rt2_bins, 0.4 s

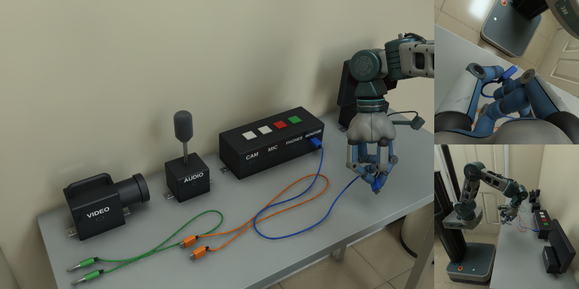R 433 -114 106, -41 13 -90, 22 97 4, 3, tips 0 -19 160, -15 0 130, 0 3 149, 23 0 97. Base. Camera -98 526 785, 72 -34 -60, -44 -90 -2

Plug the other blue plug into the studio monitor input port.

0 143 96 129 128 128 69 255 128 128 128 128 128 128 128 128 128 128 128 128 128 128 128
